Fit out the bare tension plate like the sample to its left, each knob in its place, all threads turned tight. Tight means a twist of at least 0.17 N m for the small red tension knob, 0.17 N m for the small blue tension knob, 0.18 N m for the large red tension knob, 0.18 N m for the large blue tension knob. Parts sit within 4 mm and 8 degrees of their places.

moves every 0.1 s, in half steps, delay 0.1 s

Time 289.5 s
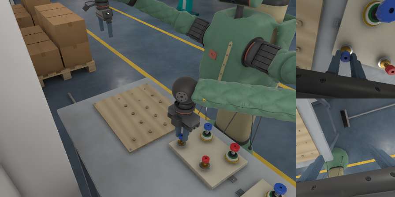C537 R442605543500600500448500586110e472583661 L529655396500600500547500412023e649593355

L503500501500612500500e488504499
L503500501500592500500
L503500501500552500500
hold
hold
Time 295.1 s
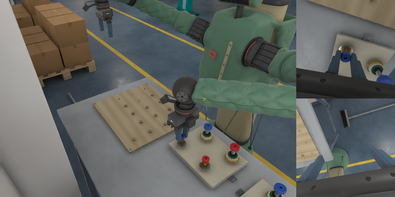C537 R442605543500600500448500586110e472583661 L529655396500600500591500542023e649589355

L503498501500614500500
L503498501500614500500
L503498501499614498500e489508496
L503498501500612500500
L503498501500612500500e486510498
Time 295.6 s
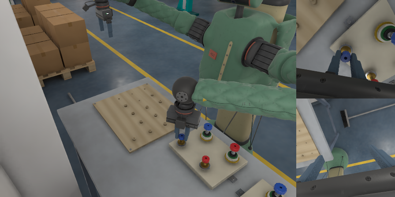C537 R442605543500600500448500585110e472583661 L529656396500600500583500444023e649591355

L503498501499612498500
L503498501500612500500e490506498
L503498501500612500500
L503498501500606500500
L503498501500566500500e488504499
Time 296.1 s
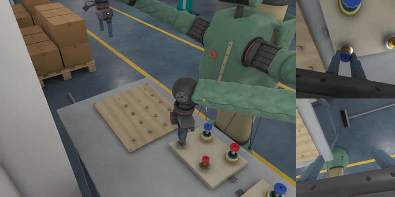C537 R442605543500600500448500586110e472583661 L529656396500600500498500400023e649594354

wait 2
L503498501500500500500
hold
L503498501500500500510
L503498501500500500508
hold
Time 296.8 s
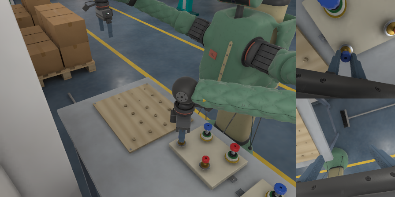C537 R442605543500600500448500586110e472583661 L529656396500600500486500401032e649594354

hold
L502498499500492500500
L502498499500454500500
L503496501500414500500e489496501
L501496502500392500500
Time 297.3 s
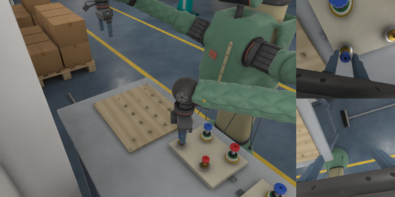C537 R442605543500600500448500586110e472583661 L529656396500600500517500401031e649593354

L501496502500386500500e486490503
L503498501500386500500
L503496501500386500500e490486503
L503498501500388500500
L500496500500388500500e488484504
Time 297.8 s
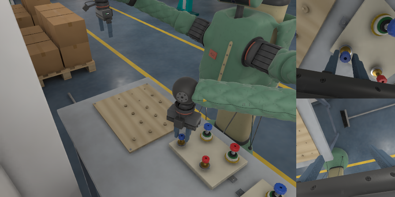C537 R442605543500600500448500586110e472583661 L529655396500600500593500464031e649591355

L502498499500388500500
L502496499499386498500
L503498501499386498500e487490502
L501498502500388500500
L501496502500388500500e488484504
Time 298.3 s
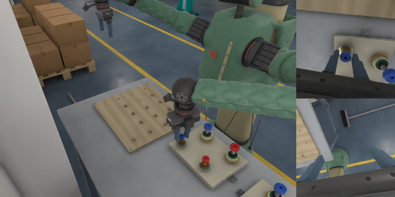C537 R442605543500600500448500586110e472583661 L529656396500600500586500551031e649589355

L503496501500386500500
L503496501500386500500e488486504
L503500501500386500500
L501498502500386500500e488484504
L501498502500386500500
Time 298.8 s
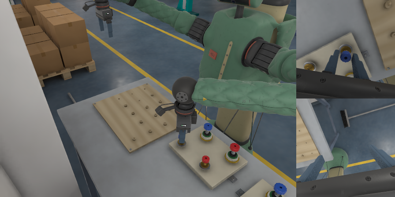C537 R442605543500600500448500586110e472583661 L529656396500600500490500599031e648585356

L503496501500390500500
L502496499500388500500e488488504
L502498499500388500500
L502498499498388501500e487484504
L503498501500386500500
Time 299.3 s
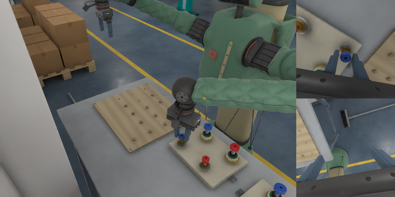C537 R442605543500600500448500586110e472583661 L529656396500600500410500544031e648582357

L501496502500390500500e487482504
L501498502500422500500
L503496501500468500481
L503498501
hold
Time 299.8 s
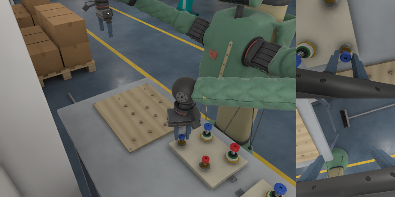C537 R442605543500600500448500586110e472583661 L529656396500600500400500491023e648579358

hold
L503498501500504500500
L503498501500536500500
L503498501500580500500e489512496
L503498501500606500500e489510496
L503498501500610500500
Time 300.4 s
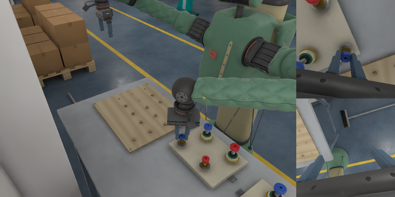C537 R442605543500600500448500586110e472583661 L529656396500600500402500519023e648581358

L503498501500614500500e491514496
L503498501500614500500
L503498501500612500500e491512496
L503498501500614500500
L503498501500614500500e489512496
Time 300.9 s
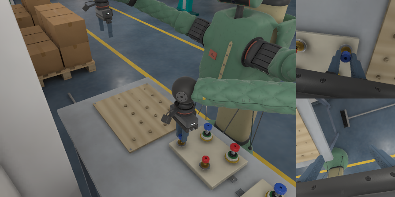C537 R442605543500600500448500586110e472583661 L529656396500600500473500596023e648585356

L503498501502614499500
L503498501502612499500e487512497
L503498501500614500500
L503498501500612500500e490506498
L503498501500614500500
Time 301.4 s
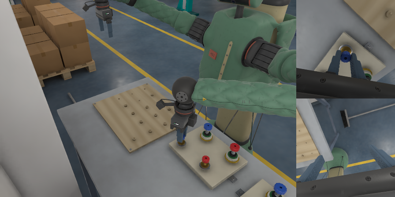C537 R442605543500600500448500586110e472583661 L529656396500600500560500580023e649588356

L503498501500612500500
L503498501500614500500e487512497
L503498501500612500500
L503498501500612500500e488504499
L503498501499612498500
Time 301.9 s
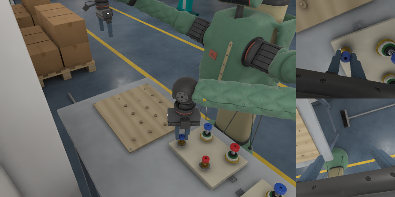C537 R442605543500600500448500585110e472583661 L529656396500600500599500490023e649590355

L503498501499612498500
L503498501500612500500e486512498
L503498501500612500500
L503498501500612500500e488506499
L503498501500610500500
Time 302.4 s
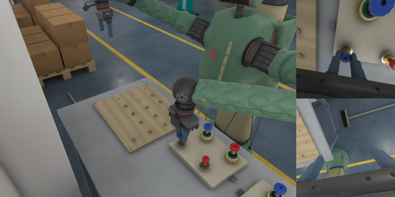C537 R442605543500600500448500585110e472583661 L529656396500600500543500410023e649593354

L503498501500584500500
L503498501500540500500
hold
hold
L503498501500498500510
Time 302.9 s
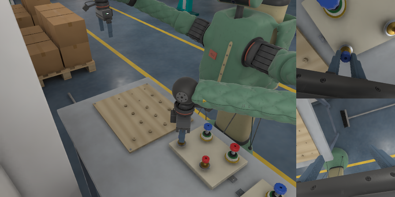C537 R442605543500600500448500586110e472583661 L529656396500600500486500401023e649595354

L503498501500498500509
hold
L500496500500472500500e489490501
L500496500500428500500
L501496502500398500500e487490502
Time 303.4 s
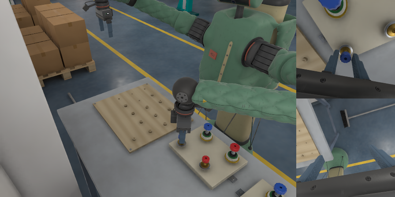C537 R442605543500600500448500585110e472583661 L529656396500600500500500400032e649593354

L503500501500386500500
L503498501500388500500e490488503
L503498501500386500500
L503496501500388500500
L502496499500388500500e487492502
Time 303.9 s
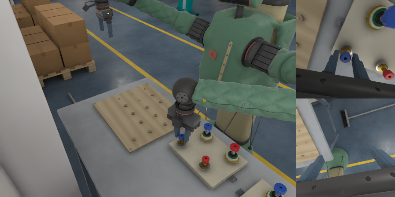C537 R442605543500600500448500586110e472583661 L529656396500600500585500447032e649592355

L502498499500388500500
L501496502500386500500e484486504
L503498501500388500500
L501496502500388500500e488486504
L503498501500386500500
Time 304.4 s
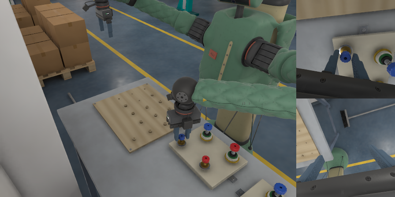C537 R442605543500600500448500586110e472583661 L529656396500600500590500544032e649589355

L502496499500386500500e487484504
L502496499500388500500
L501498502500386500500e486486503
L501500502500388500500
L501496502500388500500e488486504
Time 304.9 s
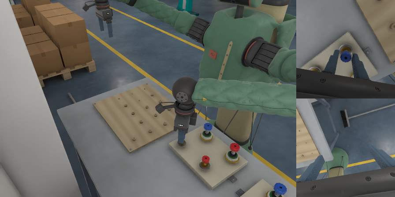C537 R442605543500600500448500586110e472583661 L529656396500600500509500600032e648585356

L503498501500386500500
L503496501500388500500e490486503
L503496501500386500500
L502496499500388500500e487484504
L502500499500388500500
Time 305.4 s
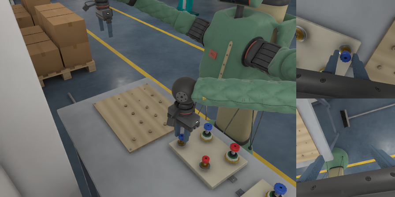C537 R442605543500600500448500586110e472583661 L529656396500600500420500560032e648582357

L503498501501386502500e489484505
L503498501500406500500
L503496501500450500500
L501498502500486500481
hold
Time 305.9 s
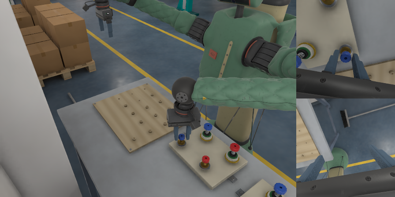C537 R442605543500600500448500586110e472583661 L529656396500600500400500491032e648580358

hold
hold
L503498501500520500500
L503498501500564500500e490506498
L503498501500598500500
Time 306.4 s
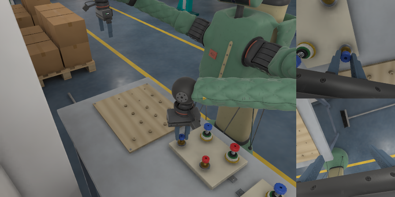C537 R442605543500600500448500586110e472583661 L529656396500600500400500502024e648580358

L503498501500612500500e491514496
L503498501500614500500
L503498501500612500500e491512496
L503498501500612500500
L503498501500612500500e491512496
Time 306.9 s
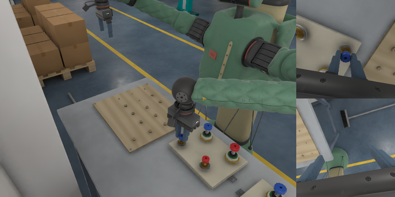C537 R442605543500600500448500586110e472583661 L529656396500600500447500585024e648584357

L503498501500614500500
L503498501500614500500e489512496
L503498501500614500500
L503498501500612500500e487512497
L503498501500612500500
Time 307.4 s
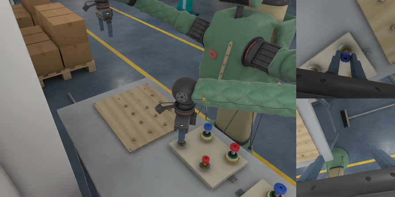C537 R442605543500600500448500586110e472583661 L529656396500600500545500590024e649587356

L503498501500614500500e490506498
L503498501500616500500
L503498501500612500500
L503498501500612500500e487512497
L503498501500612500500
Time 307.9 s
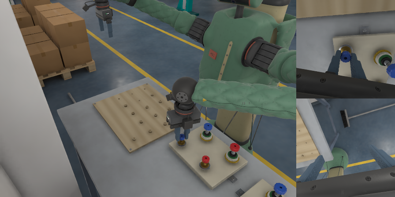C537 R442605543500600500448500586110e472583661 L529656396500600500600500508024e649590355

L503498501500612500500e490506498
L503498501500612500500
L503498501500612500500e488506499
L503498501500614500500
L503498501500612500500
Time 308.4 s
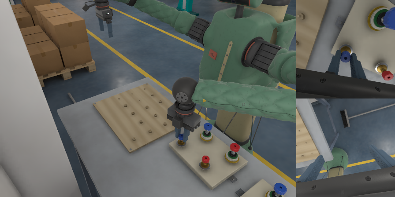C537 R442605543500600500448500586110e472583661 L529656396500600500559500420024e649592355

L503498501500612500500e487510497
L503498501500600500500
L503498501500560500500
hold
hold
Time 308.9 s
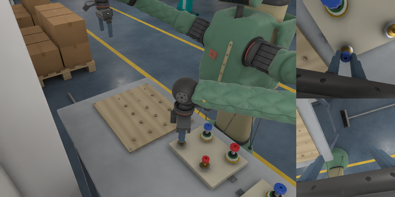C537 R442605543500600500448500586110e472583661 L529656396500600500488500401024e649594354

L503498501500500500510
L503498501500500500508
hold
hold
L502496499500498500500
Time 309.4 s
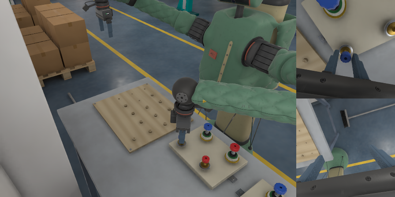C537 R442605543500600500448500586110e472583661 L529656396500600500486500401032e649595354

L500496500500466500500e487492502
L501496502500422500500
L501496502500392500500e487492502
L503498501500386500500
L503498501500384500500e490488503
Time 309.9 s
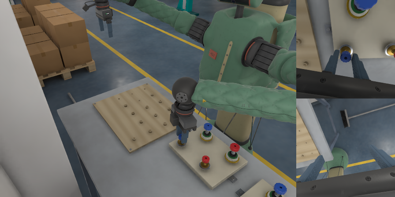C537 R442605543500600500448500585110e472583661 L529656396500600500551500414032e649593354

L503498501500384500500
L503496501499386498500e487488502
L502498499499384498500
L502498499500384500500e488486504
L503498501500384500500
